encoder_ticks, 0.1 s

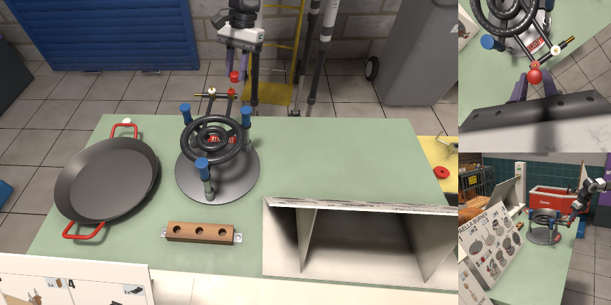R joints 91 99 -82 122 -96 82 61, 657 -238 192, 29 -17 -94, -49 -87 0, 29. Torso joints 644. Base. Camera 1257 -210 616, -61 -7 -79, -3 100 -7
3089,3174,1110,3432,958,2982,2748,29,644,0,0,2048

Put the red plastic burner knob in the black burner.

3086,3173,1107,3427,956,2980,2745,20,644,0,0,2048
